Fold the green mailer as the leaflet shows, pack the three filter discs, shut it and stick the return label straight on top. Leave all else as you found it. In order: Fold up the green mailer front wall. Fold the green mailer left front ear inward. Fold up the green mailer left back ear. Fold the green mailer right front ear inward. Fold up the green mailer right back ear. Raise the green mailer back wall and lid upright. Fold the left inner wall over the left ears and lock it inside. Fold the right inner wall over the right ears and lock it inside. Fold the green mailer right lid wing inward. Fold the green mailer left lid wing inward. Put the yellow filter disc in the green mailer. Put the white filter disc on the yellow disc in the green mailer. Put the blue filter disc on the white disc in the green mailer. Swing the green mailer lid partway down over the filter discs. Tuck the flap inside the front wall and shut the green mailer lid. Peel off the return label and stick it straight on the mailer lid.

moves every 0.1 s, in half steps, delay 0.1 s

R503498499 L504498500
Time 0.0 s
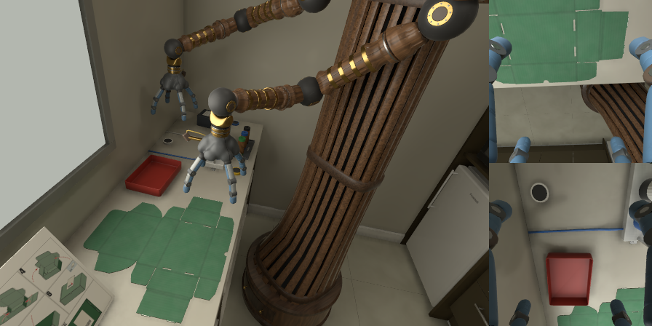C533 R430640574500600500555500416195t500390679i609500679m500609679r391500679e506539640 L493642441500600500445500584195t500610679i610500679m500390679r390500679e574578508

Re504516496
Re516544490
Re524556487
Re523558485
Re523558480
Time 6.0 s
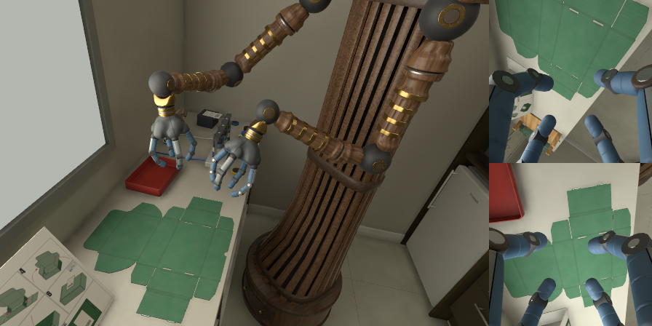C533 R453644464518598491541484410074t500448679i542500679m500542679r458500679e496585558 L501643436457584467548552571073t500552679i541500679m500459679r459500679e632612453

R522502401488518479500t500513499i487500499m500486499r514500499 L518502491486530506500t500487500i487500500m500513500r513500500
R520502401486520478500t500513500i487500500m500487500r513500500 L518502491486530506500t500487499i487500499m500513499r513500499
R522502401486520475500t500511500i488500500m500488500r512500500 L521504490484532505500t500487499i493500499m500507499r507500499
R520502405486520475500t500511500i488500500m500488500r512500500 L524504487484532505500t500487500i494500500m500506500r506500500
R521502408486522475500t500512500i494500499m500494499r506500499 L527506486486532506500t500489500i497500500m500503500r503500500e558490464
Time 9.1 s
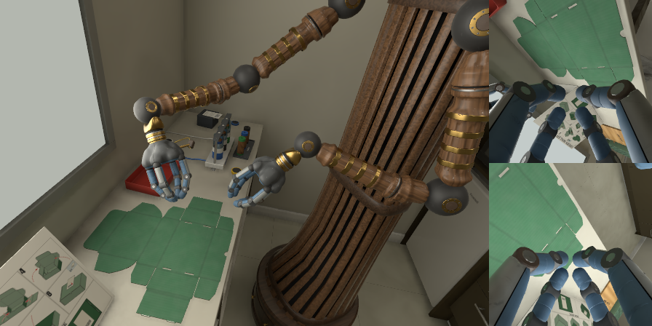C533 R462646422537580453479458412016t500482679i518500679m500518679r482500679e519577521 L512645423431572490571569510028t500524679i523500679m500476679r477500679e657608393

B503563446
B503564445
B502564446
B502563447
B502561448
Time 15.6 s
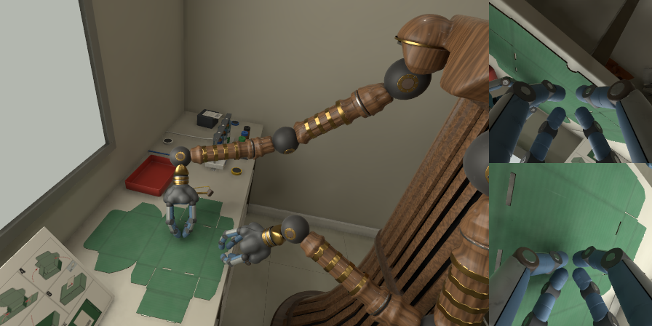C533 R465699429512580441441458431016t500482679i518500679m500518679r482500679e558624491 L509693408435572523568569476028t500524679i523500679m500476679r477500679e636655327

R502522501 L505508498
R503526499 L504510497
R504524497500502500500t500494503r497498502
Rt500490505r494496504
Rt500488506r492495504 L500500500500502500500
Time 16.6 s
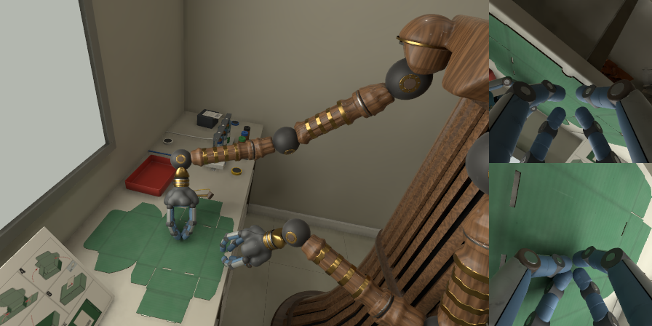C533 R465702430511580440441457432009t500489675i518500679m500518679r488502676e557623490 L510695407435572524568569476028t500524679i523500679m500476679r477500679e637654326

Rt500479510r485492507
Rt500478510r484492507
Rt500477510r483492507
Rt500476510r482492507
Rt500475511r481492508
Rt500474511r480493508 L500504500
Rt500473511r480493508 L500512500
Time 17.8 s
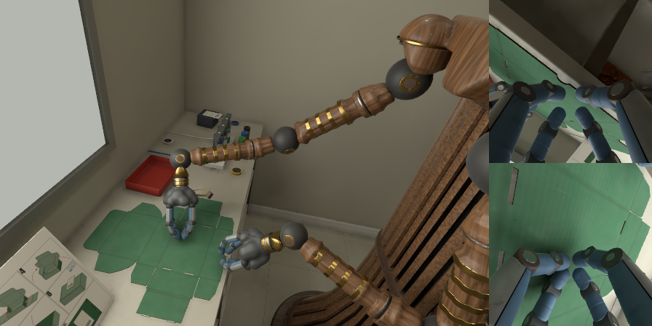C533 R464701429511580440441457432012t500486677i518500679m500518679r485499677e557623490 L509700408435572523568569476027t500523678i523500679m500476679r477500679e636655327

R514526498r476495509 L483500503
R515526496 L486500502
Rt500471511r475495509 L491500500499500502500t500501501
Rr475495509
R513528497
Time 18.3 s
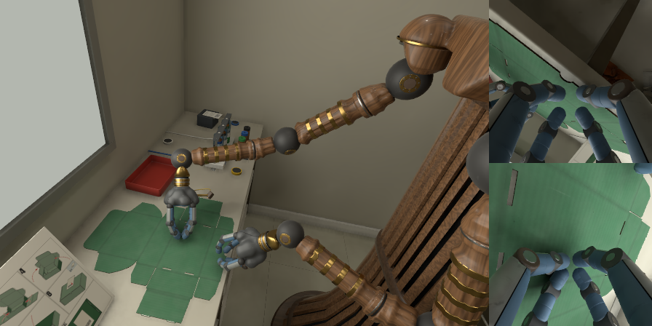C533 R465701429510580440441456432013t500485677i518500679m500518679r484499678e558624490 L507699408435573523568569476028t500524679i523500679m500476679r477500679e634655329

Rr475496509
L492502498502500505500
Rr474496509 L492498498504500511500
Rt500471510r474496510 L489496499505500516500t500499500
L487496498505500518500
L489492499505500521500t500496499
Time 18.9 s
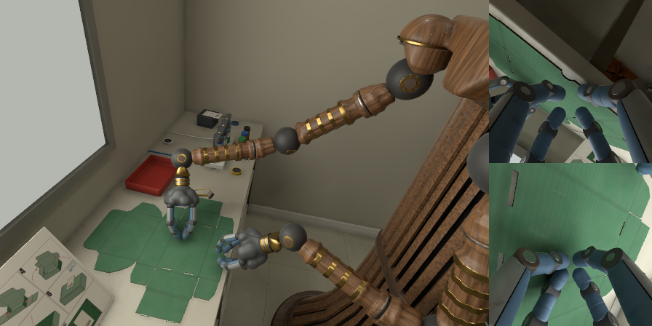C533 R465701429510580440441456432014t500484678i518500679m500518679r482500679e558624491 L506698408430567524563574478031t500528680i523500679m500476679r477500679e637654326

Rr474496509 L490488502509500527500t500495498
L490482502509502527500t500492497
Rt500474509r475495509 L489476504508502524500t500490496
L488478505506500519500t500488495
L488486507t500488495
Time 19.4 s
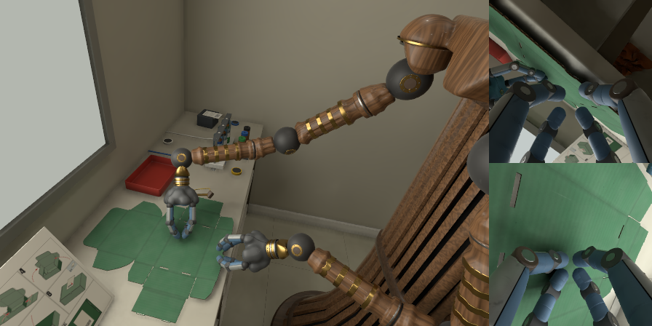C533 R464700430509580440441456432015t500483678i518500679m500518679r481501679e557624491 L506694407420554527551584482032t500529681i523500679m500476679r477500679e642653323

Rt500475509r476494508 L487492509503502508500t500489496
Rt500476509r477493508 Lt500491497
hold
L490500506t500498499
Rt500477509 Lt500500501
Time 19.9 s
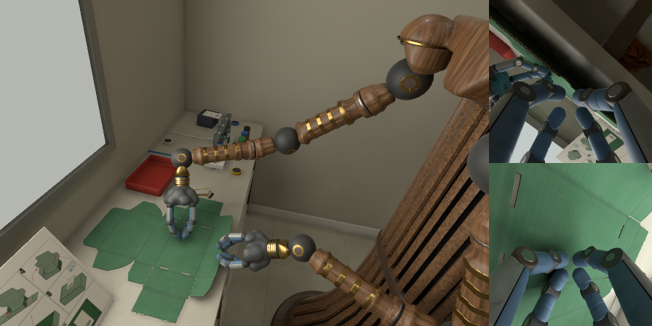C533 R464700430509580440441456432015t500483678i518500679m500518679r481501679e558624491 L505693407419551528548586483021t500517676i523500679m500476679r477500679e643652323

Rr478492508 Lt500502502
Rt500478509 L488496505502500501500t500504503
L479486503499504497500t500506503
L470478501499506493500t500506503
Rt500478509r479491508 L464478500498504490500t500506503
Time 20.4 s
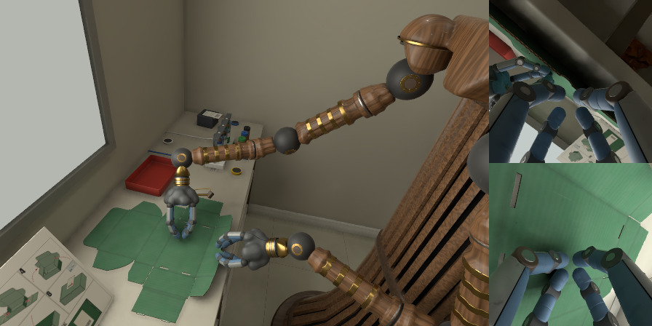C533 R464700430509580440441456432015t500483678i518500679m500518679r481502679e558624491 L504690407421554529551584481023t500520677i523500679m500476679r477500679e641653323

Rt500479509 L462478501495504488500t500506503
L462480504493502488500t500507504
Rr480490508 L457484506494500486500t500508504
Rt500479508r480489508 L450488511494500481500t500502501
L445488513492500480500t500499499
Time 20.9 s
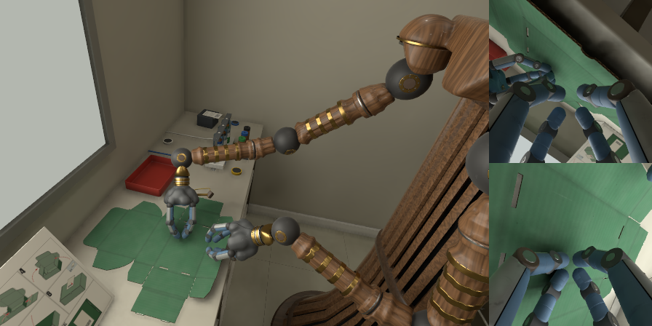C533 R464700430510580440441456432014t500484678i518500679m500518679r481502679e558624491 L495686409429565527561576477030t500526680i523500679m500476679r477500679e632656330

Rr480488507 L440494513494500486500t500497499
L441500511t500498499
Rt500480508r481488507 L445510508499500497500
L446520509
Rr481487507 L448530510
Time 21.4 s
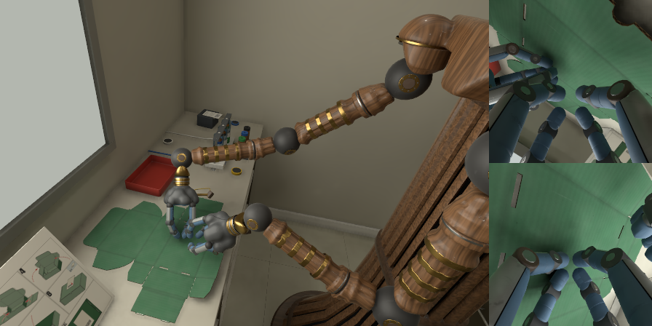C533 R464700430509580440441456432015t500483678i518500679m500518679r481502679e558624491 L478688412435572525567569474027t500524679i523500679m500476679r477500679e614658347

L466524506
L511492496
R516530495t500481507r482486506 L553468488
R516528495 L574472485
Rr482485506 L577484480500502500500
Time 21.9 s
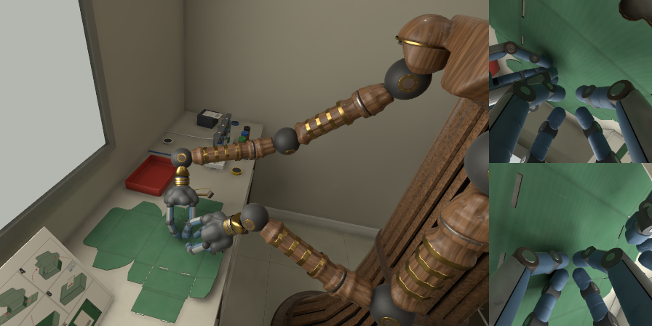C533 R464700430509580440441456432015t500483678i518500679m500518679r481502679e558624491 L483686411435572525567569474027t500524679i523500679m500476679r477500679e617658344

L574498472500506500500
R516526495 L569508460502512501500
Rr483485506 L556512445505518498500e555488434
R516524495t500482507 L542514434512518495500
Rt500483507r484485506 L526520430521508490500
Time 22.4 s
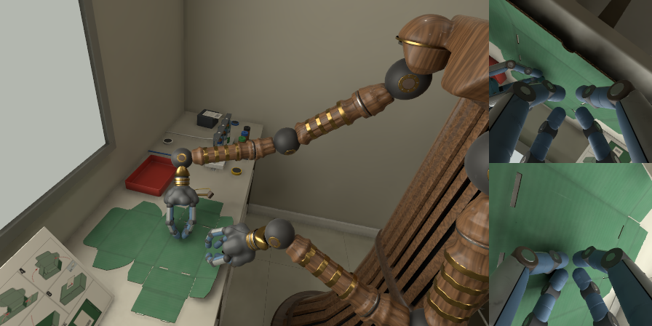C533 R464700430509580440441456432015t500483678i518500679m500518679r481501679e558624491 L498687401439572533565570469027t500524679i523500679m500476679r477500679e630656331

R515524496r484485506 L513526428527500486500
R515522496t500484507 L507526436529496486500
Rr485485506 L501526443529492486500
Rt500485507 L500526446529490486500
R517522497 L497526447530492484500
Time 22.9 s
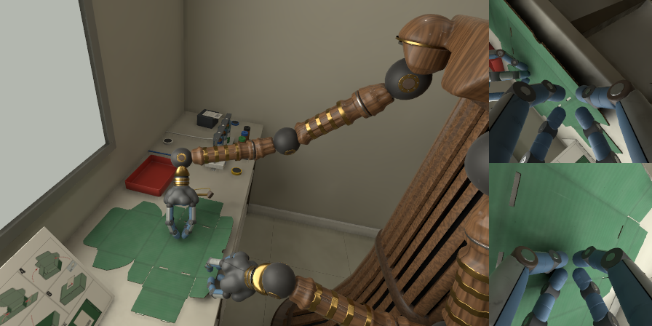C533 R464700429509580440441456432016t500482679i518500679m500518679r481500680e558624491 L501694384447568550574566488027t500524679i523500679m500476679r477500679e639653322

R517520497r486485505 L495526446529494483500
Rt500487506 L491524446526498484500
Rr487486504 L478520454520510487500
R514520498t500488505r488486504 L471512468512518493500e432516533
Rr489486504 L482504487r497500501
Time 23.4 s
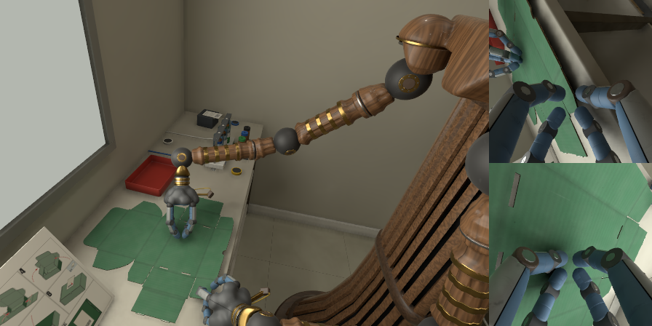C533 R464700429509580440441456432017t500481680i518500679m500518679r480500680e558624491 L497699370457562566582557502027t500524679i523500679m500476679r479501678e634655326

Rt500489505
Rr490486503
Rt500490504
Rt500490504r491486503 L502500501500502500500
Rt500490504r491487503
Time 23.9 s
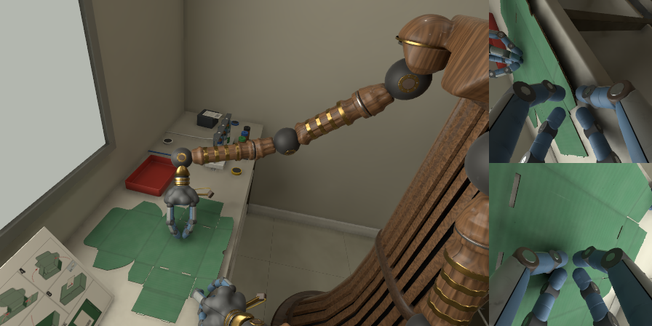C533 R465700429510580440441456432016t500482679i518500679m500518679r480499680e558624491 L496700370460561568583556499027t500524679i523500679m500476679r476500679e629656328

Rt500491504
R511520496r491487503 L512496504497498501500
R510522498r492488503 L533490510494498504500
R508524497501502498500 L548490521488498507500
R507524499t500491504r492488503 L541492543481496511500
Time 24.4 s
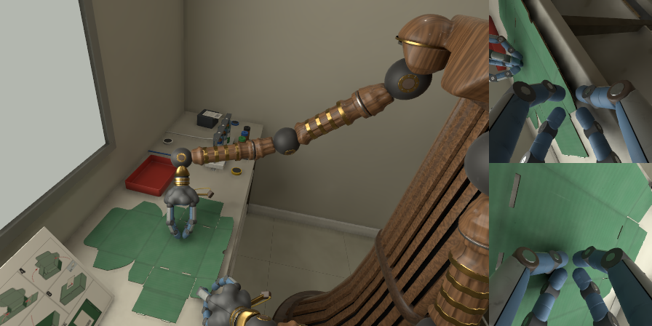C533 R465700430510580441441457432016t500482679i518500679m500518679r481499680e558624491 L502698372457564564581558497027t500524679i523500679m500476679r476500679e636654322

R505526498 L531494560478494514500
R503528499501502498500t500491503 L523494567475494514500
R503528499t500491504r492488503 L518496567475494514500
R503528499 L516498568475494514500
R503528499501502498500r490489504 L511500568475494514500
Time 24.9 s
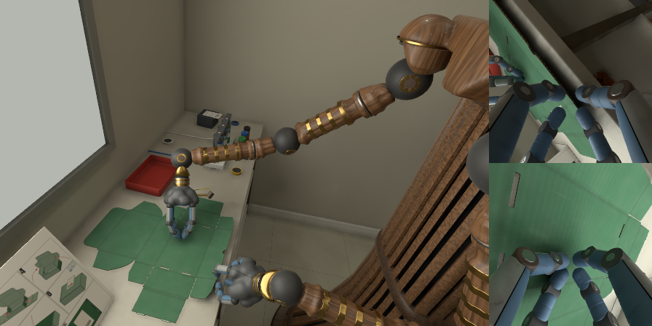C533 R464701430510580440440457433013t500485677i518500679m500518679r484499678e558624490 L508697388445570546573567487027t500524679i523500679m500476679r476500679e644652320

R503530499r489489504 L507502568475494514500
R502530501500502500500t500488506 L500504567475494514500
R500532500r487489505 L498506568475494514500
R500532500502502501500t500486507r486489506 L490506556480496513500
Rr484489506 L481504529490498506500
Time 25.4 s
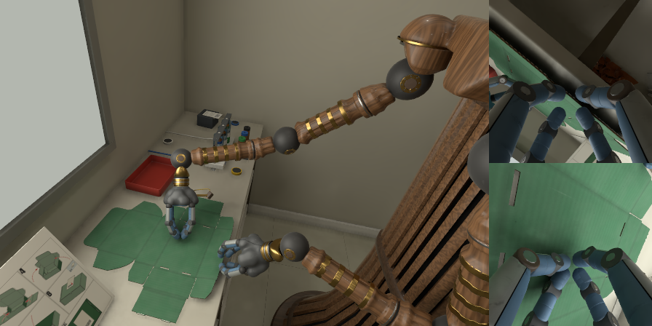C533 R464701430509579440439457434011t500487676i518500679m500518679r486499677e557623490 L509698404434570529566572476027t500524679i523500679m500476679r476501679e642654326

Rt500484508r483489507 L472504511498500504500r500499500
Rt500483508r482489507 L471502504502500505500
Rt500482509r481489508 L477496502504500511500
Rr480490508 L485488499508500520500
Rt500481509r479490508 L489484499509500522500i502497501
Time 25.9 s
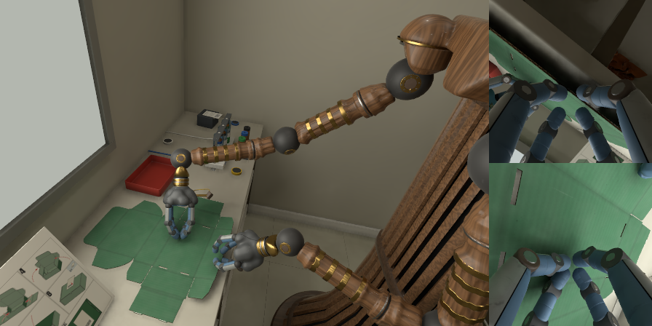C533 R463701430508580440439457434011t500487676i518500679m500518679r486499677e557623490 L503697407428563529558578477029t500525679i522503677m500476679r476500679e640654329

Rt500480509 L489480499506498519500t500498499i503496502
Rt500479509r478490509 L487478500t500498499i503495502
Rt500478510r477490509 L485478504500500500500i501499500
Rr476490509 L482476505498500495500t500497499
Rt500477510r475490510 L480478504495500491500
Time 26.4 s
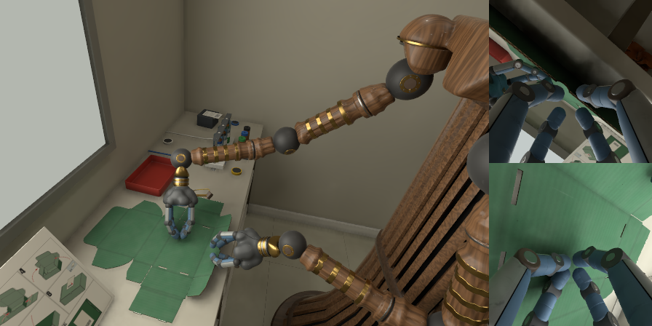C533 R463701430508580440439457434011t500487676i518500679m500518679r486499677e557623490 L499691408424558530554582479029t500525679i524499679m500476679r476500679e639655330

Rt500476510r474490510 L478480505495500487500i500501500
Rr473491510 L475480505495500484500
Rt500475510r472491510 L480484504495500487500t500496498
Rt500474510r471491510 L490492502t500495498
Rr470491510 L496498500
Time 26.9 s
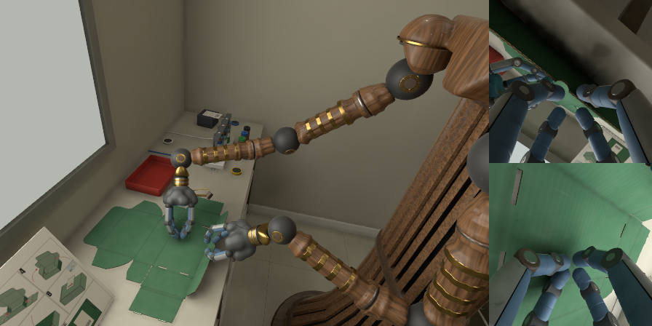C533 R463701430508580440439457434011t500487676i518500679m500518679r486499677e557623490 L495688409431567527562575476029t500525679i524500679m500476679r476500679e632656335

Rt500474511r469492511 Lt500495498
Rt500473511r468492511 Lt500495498
Rr467493511
L488496501499502497500
Rt500472511r466493511 L470490503497504492500
Rr465494511 L453486506495504491500
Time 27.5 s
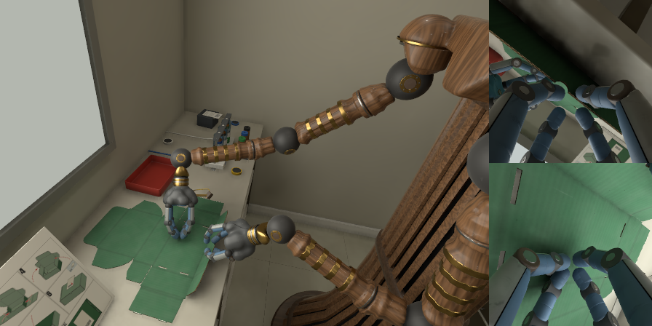C533 R463701430508580440439456434012t500486676i518500679m500518679r486499677e557623490 L494688409432568528563573475027t500524679i524500679m500476679r476500679e628657338

Rr464494511 L447486507496502494500
Rt500471511r463494511 L447492507497500496500
Rr462495512 L449500508499500497500
Rt500470511 L451508509
Rr461495512 L451516509
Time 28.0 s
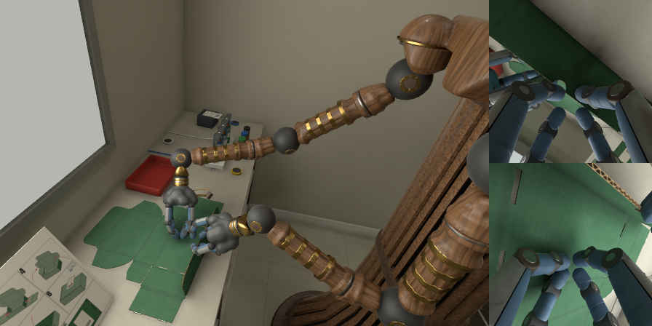C533 R463701430508580440439456434012t500486677i518500679m500518679r486498677e557624490 L481686411436572527567569472026t500523679i524500679m500476679r476500679e615658347

Rr460496512 L455524509t500498499
Rt500470511r459496512 L461532507
L480518504
R511532496t500470511r459496511 L516488499t500502502
R511532496r460496511 L548472493t500504503
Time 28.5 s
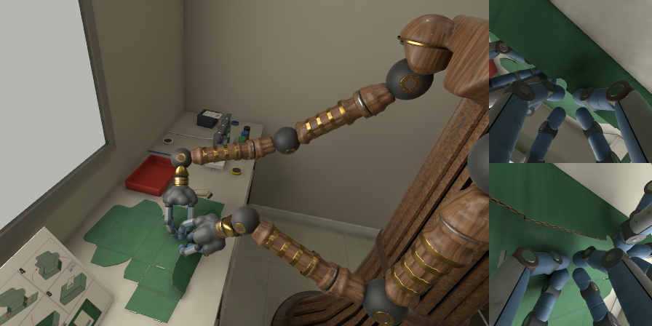C533 R463701430507580440439456434014t500484677i518500679m500518679r484499678e557623490 L474690412436572526567569472022t500519676i524500679m500476679r476500679e611657349

Rr459496511 L571476488t500505503
R513530497 L578488478500502500500t500505502
Rr459496512 L578498469500508500500
R510530498r459496512 L570506458502514501500e565492441
R510528498 L555512442505518498500t500499500
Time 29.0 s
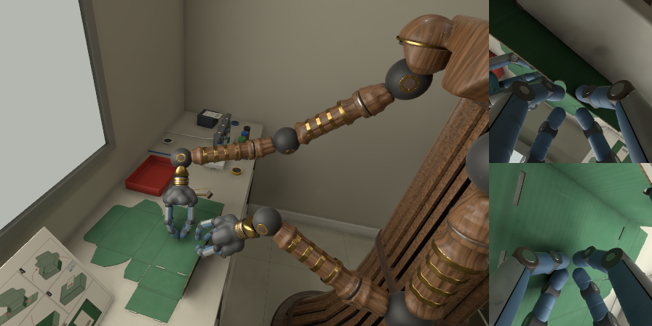C533 R463701430508580440439456434014t500484677i518500679m500518679r483500678e557624490 L492686407437572529565569470028t500525679i524500679m500476679r476500679e628657337

L539516430512516495500
L521522426521508488500r500501500
R508528497t500473510r460497511 L510526429528500485500
L504528437530494484500
R510528498t500474509 L501526443530492484500
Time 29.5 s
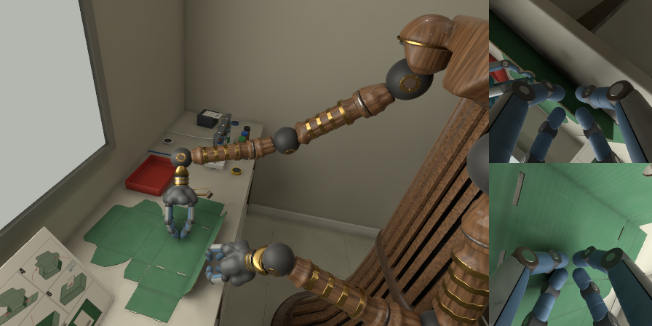C533 R463700430508580440439456434016t500482679i518500679m500518679r481499679e557623491 L500691389445570546569568477027t500523679i524500679m500476679r476500679e638655329

R510528498t500475509 L498526445529490483500
R510526498t500476509 L495528446529492483500
L493528445529494483500
R510526498t500477508r462498510 L484524447525500486500
R510524498t500478508 L473518455517512488500
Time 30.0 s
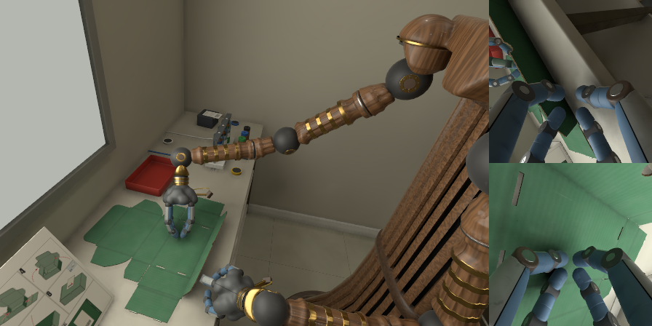C533 R463700430508580440439457434016t500482679i518500679m500518679r481499680e558624491 L499698374453564561580559500027t500523679i524500679m500476679r476500679e634656331

L472510471511518492500
Rt500480507r464498509 L483502489
hold
Rt500481507r465498509
Rt500482507
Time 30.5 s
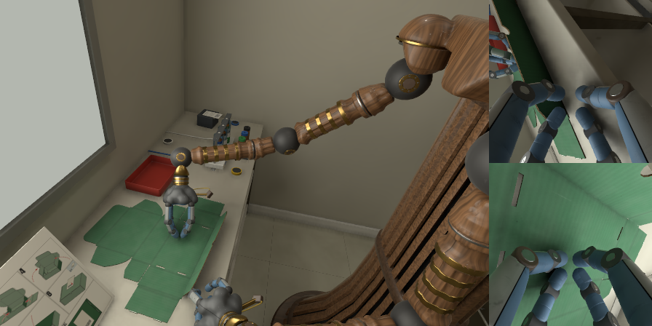C533 R463700430508580440439457434017t500481679i518500679m500518679r480500680e558624491 L494699369461561569583556497027t500523679i524500679m500476679r476500679e625657336

Rr466498509
Rt500483507r467498509
L501502503
Rt500484506r468498509
hold
Rt500484506r469497509
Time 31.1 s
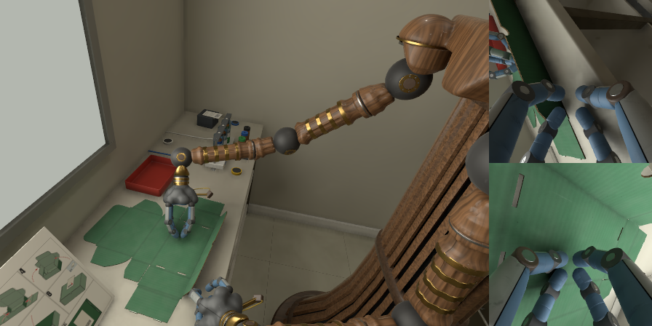C533 R463700430508580440439457434016t500482679i518500679m500518679r480500679e558624491 L494700369461561569583556497027t500523679i524500679m500476679r476500679e625657336

Rt500485506
Rr470497510 L497500501500502500500t500497499i498500500m500502500r502500500
R505524498501500498500 L476500499500508500500t500494499i495500500m500504500r505500500
Rt500486506r471497510 L451500500500516500500t500495500m500505500
R505526498501502498500 L440500504500520500500i495500500m500504500r505500500
Rt500487506r472497509 L437500509498520499500t500495498i491500496m500509496r509500496
R504526497 L441500516498524499500t500487492i481500489m500518489r519500489
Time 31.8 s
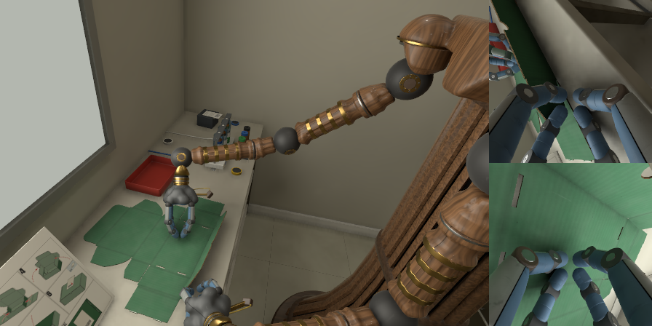C533 R463700430508580440438457435016t500482679i518500679m500518679r480501680e558624491 L486700370468561573582556489017t500518679i520500679m500482678r481500679e610657344

R504528497t500487506r472496509 L443500521498528499500t500501500i500500501m500498501r499500500
Rt500487505 L447500530498532499500m500493505r494500504
R502528496500502500500t500488505r473495509 L454500535498536499500t500505503m500493505
L461500539496536498500m500495503
R502530496r473495509 L469498540496536500500
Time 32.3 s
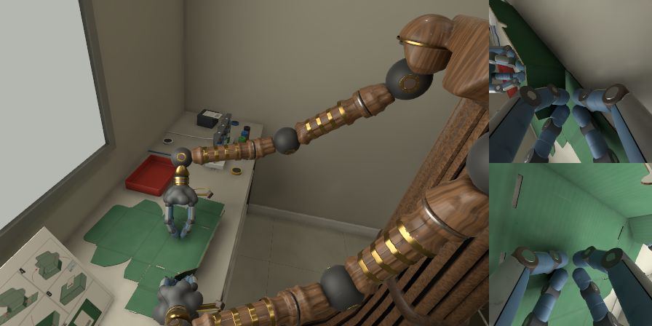C533 R463700430508580440437457435016t500482678i518500679m500518679r481501680e558624491 L471700377492560579575556465014t500518679i517500679m500484678r483500679e573648355

L479498539497536501500i501500500m500496502
R502530496502502501500t500488506r473495509 L487500536498534499500
L490500533498534499500
R499532497t500488506r474494509 L495500533498536499500m500499500
Rt500488506 L500500531498536499500m500501499
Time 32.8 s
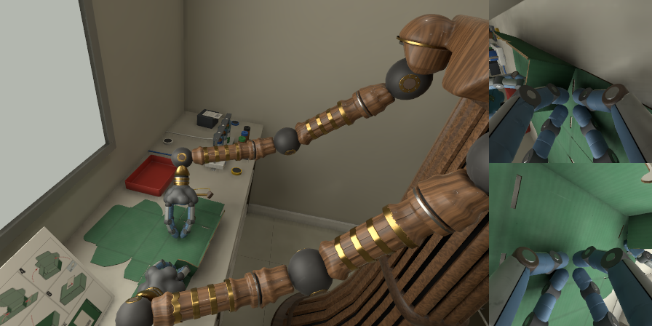C533 R463700430507580440436458436015t500483678i518500679m500518679r482502679e558624491 L468700387519561577558556441017t500518679i517501678m500481680r482500679e553636355

R500532496502502501500r473493509 L503500530499534502500
R500532496t500487506 L506500528499534502500i502499501
R500532496499502502500 L513500529498536499500i502498501
Rr472492509 L518500527498536499500
R499534497501502503500t500486506 L521500526500536500500i503498501
